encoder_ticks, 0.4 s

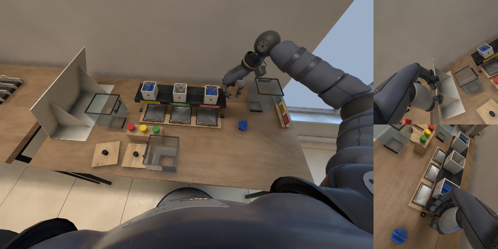R joints 64 57 -61 96 88 -81 -32, 513 -284 951, -14 -26 -96, 37 88 -29, 15, tips 15 32 124, 24 61 125, 7 62 126, -10 40 66, -22 39 59. L joints 124 106 -89 128 91 -72 15, 399 410 1177, 25 -4 -97, -95 16 -25, 16, tips 15 -31 124, 24 -62 125, 7 -62 125, -9 -40 66, -21 -39 60. Torso joints 709. Base. Camera 117 -11 1406, 52 -8 -85, -16 -99 0
2772,2691,1354,3137,3051,1122,1687,15,15,32,124,24,61,125,7,62,126,-10,40,66,-22,39,59,3461,3252,1033,3504,3086,1229,2219,16,15,-31,124,24,-62,125,7,-62,125,-9,-40,66,-21,-39,60,709,0,0,2048

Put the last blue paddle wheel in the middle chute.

2702,2731,1300,3157,2945,1141,1711,15,15,32,125,23,61,125,7,61,125,-10,40,65,-21,38,59,3461,3251,1032,3503,3086,1230,2219,16,15,-30,124,24,-62,125,7,-63,125,-10,-40,66,-21,-39,59,709,0,0,2048
